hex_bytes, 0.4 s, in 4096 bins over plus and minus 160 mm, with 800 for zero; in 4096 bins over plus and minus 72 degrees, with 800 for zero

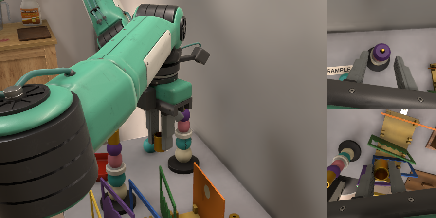R -12 393 677, -1 100 -1, 72 0 -70, 23. L 21 437 888, 57 82 7, 12 0 -99, 44. Camera 590, -1 44 90, 100 2 0

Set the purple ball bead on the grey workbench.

7FF8047FC800800800FED84B8078B5800800800986
